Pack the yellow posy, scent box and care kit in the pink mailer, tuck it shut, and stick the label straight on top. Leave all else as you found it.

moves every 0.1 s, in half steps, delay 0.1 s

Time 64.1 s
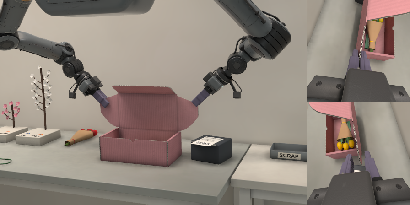C510 R531571637433569527535498594023e577510546 L445575669567570475464501407006e358499631

R477526508
R487516505
R496504500
hold
R500500500500500500495
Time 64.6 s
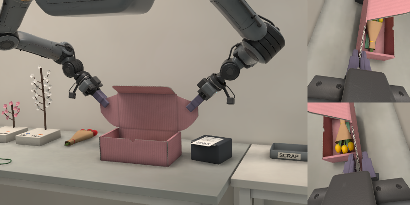C510 R527575638433569527535498594018e575511548 L445575669567570475464501407006e358499631

hold
R500500500500500500496
hold
R500498500500500500497
hold
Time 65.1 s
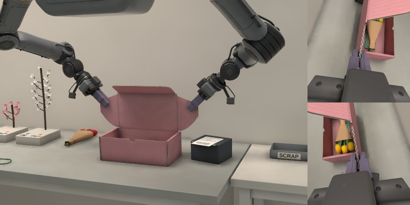C510 R527575638433569527535498594007e575511548 L445575669567570475464501407006e358499631

hold
hold
R499500498500510500500 L501500502500494500500
R497500495500520500500 L501500502502486499500
R495502487500526500500 L499502494502478499500
R493500488501530502500 L497500490500470500500
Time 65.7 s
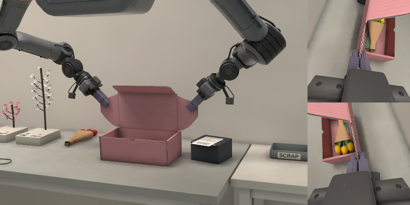C510 R527575638436570532542498591007e574512543 L446575669569569479469502405006e356499629

R491500489501534502500 L497500486500466500500
R491500489500536500500 L498500485499462498500
R490500490498538501500 L500500484499462498500
R490500490499538503500 L501500486500462500500
R488500491501538502500 L504500486500462500500
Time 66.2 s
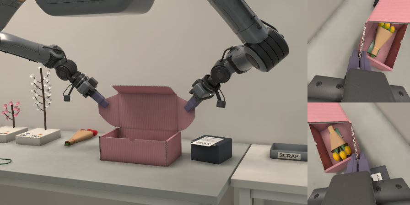C510 R525575634449569551569498572007e571516526 L445575666572569502501502400006e345499615

R486500492500538500500 L503502485497462499500
R485500494498538501500 L503502485497464499500
R486502496500538500500 L506502485500464500500
R485502494500536500500 L508502486500462500500
R483500494500536500500e452516467 L508502486500462500500
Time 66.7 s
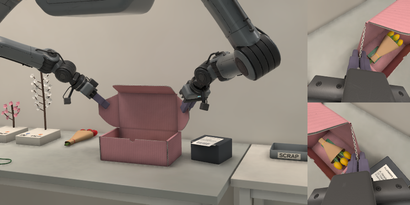C510 R521575632470569566590499543007e561520512 L446575662567569527536501407006e341501602

R483500498500538500500 L509502488500464500500
R484500500500538500500 L512502489500464500500
R484500500500536500500 L514502488500464500500
R484500500500536500500 L515502489500464500500
R483500503500538500500 L515502489500464500500
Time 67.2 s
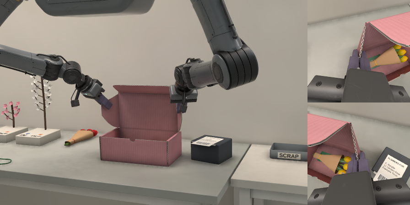C510 R517575631494569572600500508007e545525505 L448574658553569549567500426006e344509588

R483500503500536500500 L515502489500464500500
R482502501504534500500 L514504488503464498500
R482506496510534497500 L513506486509466495500
R481510490517530493500 L509510479516472491500
R482514485523524492500 L503514477522478490500
